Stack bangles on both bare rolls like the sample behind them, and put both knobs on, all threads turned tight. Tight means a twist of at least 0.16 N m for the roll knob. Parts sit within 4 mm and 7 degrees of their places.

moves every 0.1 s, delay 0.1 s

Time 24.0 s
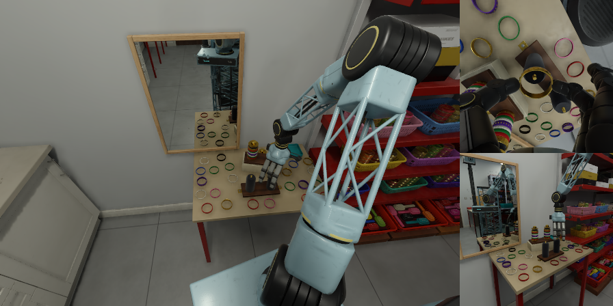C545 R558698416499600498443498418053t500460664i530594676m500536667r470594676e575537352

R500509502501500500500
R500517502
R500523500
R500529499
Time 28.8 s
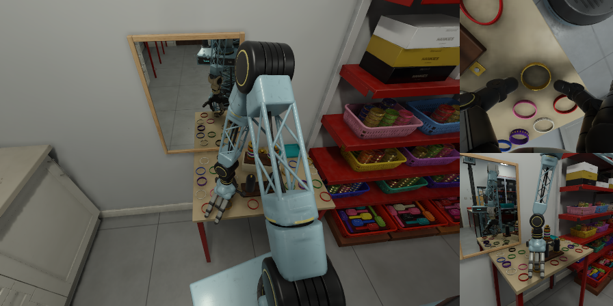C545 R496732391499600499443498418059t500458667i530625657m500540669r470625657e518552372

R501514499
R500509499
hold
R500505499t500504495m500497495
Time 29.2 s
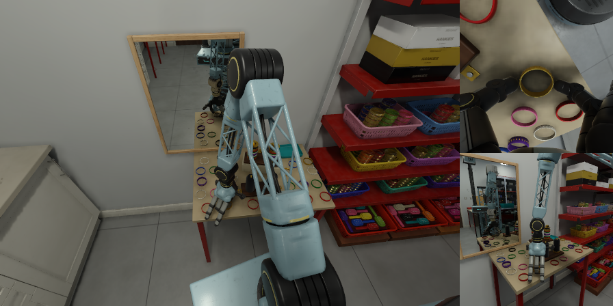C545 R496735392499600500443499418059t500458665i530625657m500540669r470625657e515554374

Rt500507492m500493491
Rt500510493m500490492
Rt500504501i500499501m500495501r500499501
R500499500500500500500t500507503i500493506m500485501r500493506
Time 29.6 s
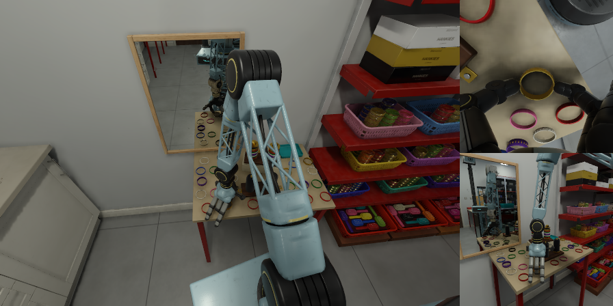C545 R496736391499600499443499418053t500462660i530625657m500538662r470625657e514555374

Rt500513501m500475496
Rt500515498i500492506m500473491r500492506
R499500500t500516495i500492506m500474489r500492506
R499499500t500517494i500492506r500492506
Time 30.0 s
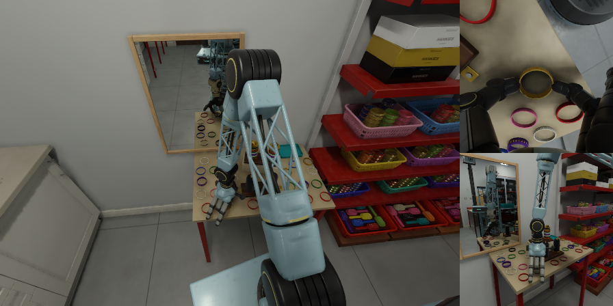C545 R496735391499600500443499418052t500461664i530616664m500536666r470616664e513554374

R500498500t500516493i500492505r500492505
R500495500i500492505r500492505
R500492500i500492505r500492505
R500487500i500492505r500492505
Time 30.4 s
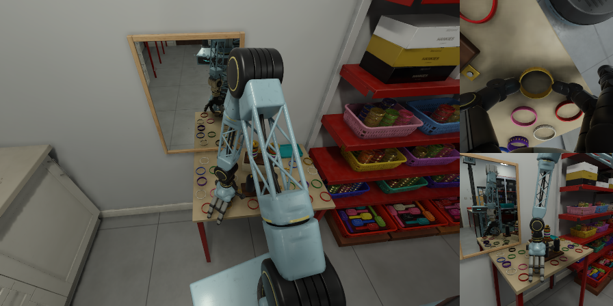C545 R496734391499600499443499418052t500461663i530607670m500536666r470607670e514554373

R502480500i500492505m500475489r500492505
R504470503e523477485
R508460506e532472480
R514455511e542470478
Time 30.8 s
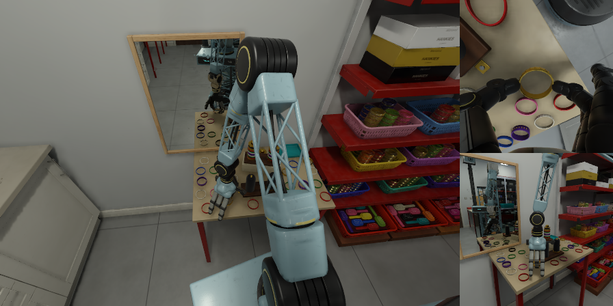C545 R497724392499600500443499418052t500461663i530599675m500536665r470599675e520547369

R520454514e547472477
R526456518e547477478
R530460522e545482479
R535466526e542487482
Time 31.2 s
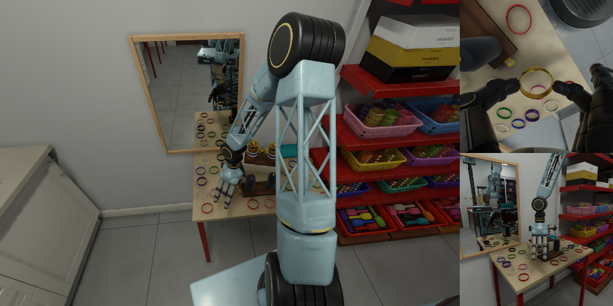C545 R506706398500600500443500418052t500462663i530598675m500537665r470598675e537536359

R538471528499500501500e538492486
R539479528e534497491
R538488528e529503497
R532500523e521508504
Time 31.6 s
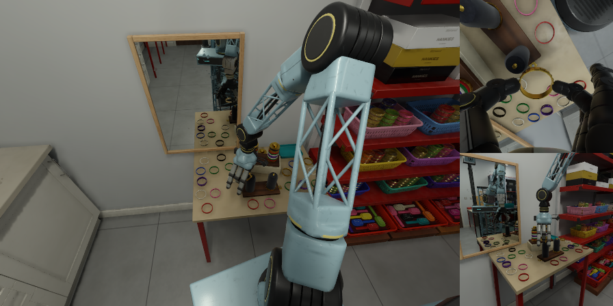C545 R523695410499600499443498418052t500462662i530598675m500536665r470598675e556532353

R520510514e511510510
R509513506e504509511
R503508502e500505506
Re498501501
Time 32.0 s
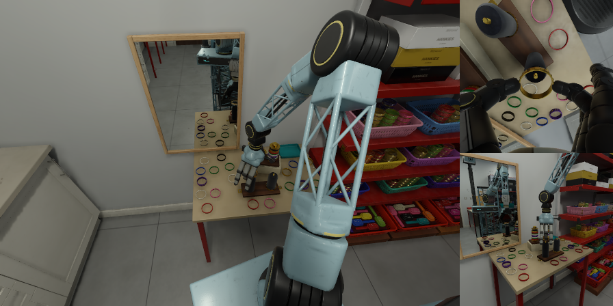C545 R529698414499600498443498418052t500462662i530598675m500536665r470598675e559535356

hold
hold
R499504501
R498510501
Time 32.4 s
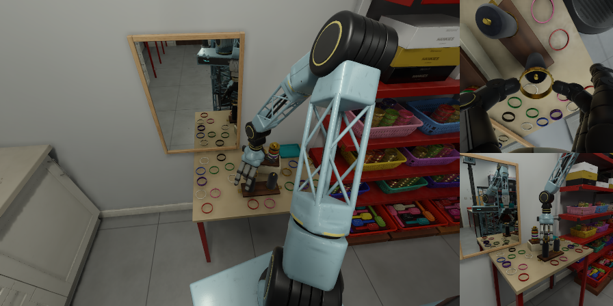C545 R529698414499600499443498418052t500462662i530598675m500536665r470598675e559535356

R498517500500500499500
R499522500
R500528499
R500533499
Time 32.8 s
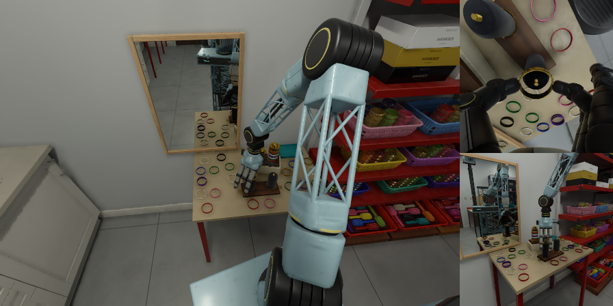C545 R528706414500600499443499418052t500462662i530598675m500536665r470598675e557539361

R500535499
R500535500
R501533500
R500529500t500512496m500481493
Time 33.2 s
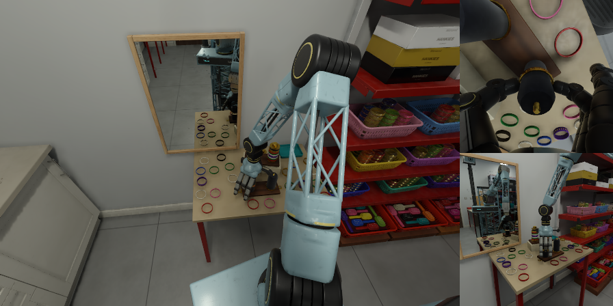C545 R528721414499600498443498418052t500462662i530598675m500536665r470598675e555548370

R500522500t500504499m500493498
R500516499t500500501m500500501
R500508499t500499502m500500502
R500502500t500499502m500500502
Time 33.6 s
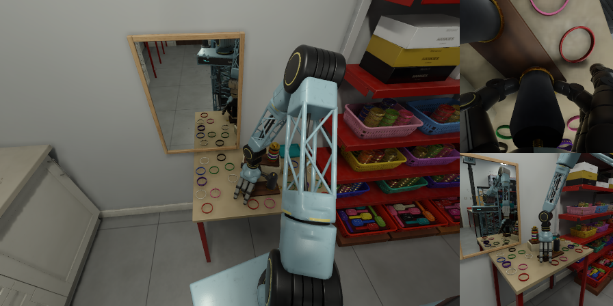C545 R528729414499600499443498418055t500460663i530598675m500538666r470598675e552555376

Rt500499503m500500503
Rt500497505m500501505
Rt500496507i500509495m500504508r500509495
Rt500497505i500515491m500504505r500515491
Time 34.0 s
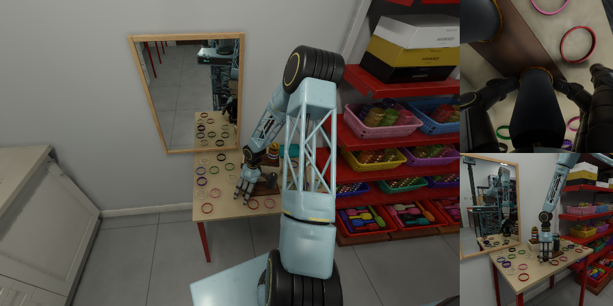C545 R528729414499600499443499418062t500456669i530600675m500541672r470600675e552555376

Ri500519487r500519487
R500498500i500517488r500517488
R500488500i500512490r500512490
R500475500t500499500i500507494r500507494
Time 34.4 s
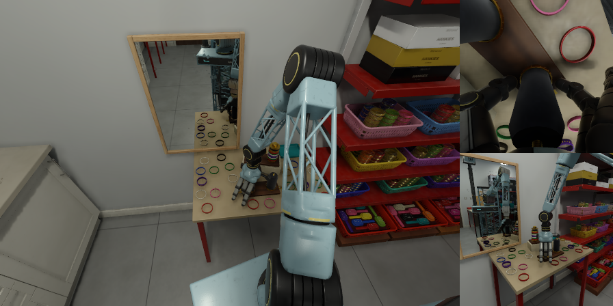C545 R528728414500600499443499418066t500455672i530620661m500543675r470620661e552553375

R500460500i500504497r500504497
R499452501
R497447503i500501499r500501499
R493448505t500502497m500499497
